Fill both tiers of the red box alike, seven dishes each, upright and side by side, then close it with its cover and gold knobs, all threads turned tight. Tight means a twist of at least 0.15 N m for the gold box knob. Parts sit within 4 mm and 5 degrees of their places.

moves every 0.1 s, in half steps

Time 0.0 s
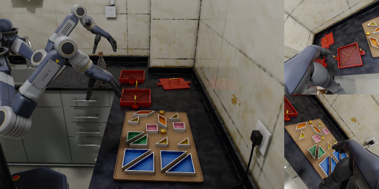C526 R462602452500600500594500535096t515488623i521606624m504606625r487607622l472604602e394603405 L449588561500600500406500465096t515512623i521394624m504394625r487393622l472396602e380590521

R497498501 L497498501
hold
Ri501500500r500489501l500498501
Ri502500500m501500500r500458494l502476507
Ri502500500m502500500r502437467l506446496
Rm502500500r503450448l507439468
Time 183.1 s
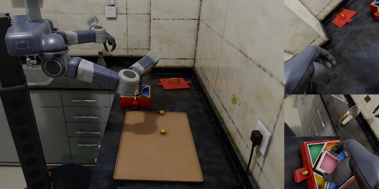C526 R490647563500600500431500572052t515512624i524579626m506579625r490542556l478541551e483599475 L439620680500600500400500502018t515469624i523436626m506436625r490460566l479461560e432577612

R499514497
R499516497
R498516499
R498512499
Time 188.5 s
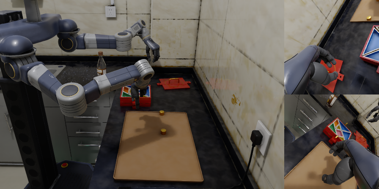C526 R492633490500600500487500599062t515508624i524585625m507585625r490540566l479539560e435593423 L520620615500600500421500561018t515469624i523436626m506436625r490460566l479461560e474577565

B499507417
B499507418
B499507420
B500506422
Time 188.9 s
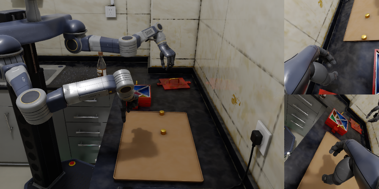C526 R480633464500600500512500599062t515507624i524585625m507585625r490540566l479539560e409593413 L538620578500600500439500579018t515469624i523436626m506436625r490460566l479461560e481577540

B500506425
B499506428
B499506432
B499506437
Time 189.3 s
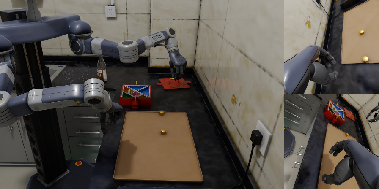C526 R464633443500600500534500594062t515507624i524585625m507585625r490540566l479539560e383593410 L546620541500600500458500591018t515469624i523436626m506436625r490460566l479461560e483577518

B499505442
B499504448
B500504455
B500503461
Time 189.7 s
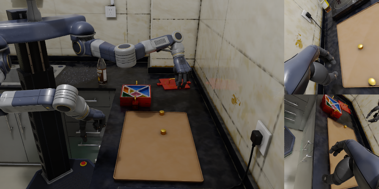C526 R450633431500600500548500588062t515507624i524585625m507585625r490540566l479539560e365593411 L547620515500600500473500596018t515469624i523436626m506436625r490460566l479461560e480577502

B500502468
B499502476
B499502483
B500501490
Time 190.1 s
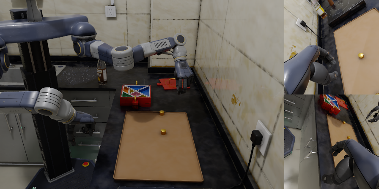C526 R442633426500600501555500583062t515507624i524585625m507585625r490540566l479539560e356593413 L545620502500600500480500598018t515469624i523436626m506436625r490460566l479461560e478577494

hold
hold
hold
hold
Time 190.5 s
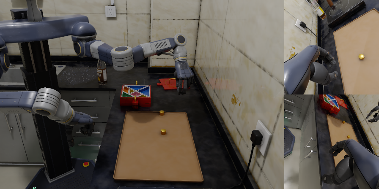C526 R442633426500600500556500583062t515507624i524585625m507585625r490540566l479539560e355593413 L545620501500600500481500598018t515469624i523436626m506436625r490460566l479461560e478577493

hold
R497508501e504510501 L497506501e500510500
R497524501e504526501 L497524501e500526500
R497540501e504538501 L497540501e500540500
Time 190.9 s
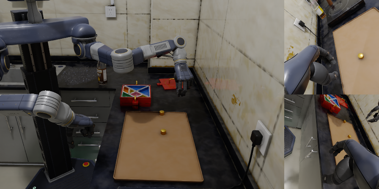C526 R442637426500600500556500583062t515507624i524585625m507585625r490540566l479539560e355595413 L545624501500600500481500598018t515469624i523436626m506436625r490460566l479461560e478579493

R498548499e502544501 L498546499e500544500
R498546499e504544501 L498546499e500544500
R497540501e504542501 L497540501e500542500
R497528503e504534499 L497528501e500536500
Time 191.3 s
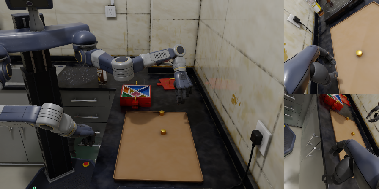C526 R442646426500600500556500583062t515508624i524585625m507585625r490540566l479539560e355605413 L545634501500600500481500598018t515469624i523436626m506436625r490460566l479461560e478589493

R497514503e503522499 L497514503e502524501
hold
hold
hold
